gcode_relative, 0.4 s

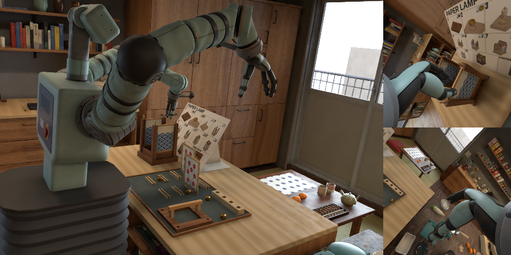R 380 -408 525, 0 0 -100, 100 0 0, 81, tips 13 -10 103, 18 89 104, 3 89 105. L 563 365 258, -12 -4 -99, -27 -96 7, 17, tips 13 -25 104, 18 -54 105, 4 -54 105. Base. Camera -251 -1069 664, 53 80 -27, 84 -53 8

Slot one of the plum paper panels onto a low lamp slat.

T1 G91 G1 X-0.3 Y-0.1 Z0.0
T2 G91 G1 X3.9 Y-51.0 Z8.3 A0.6 B-2.5 C-23.2 S17.0
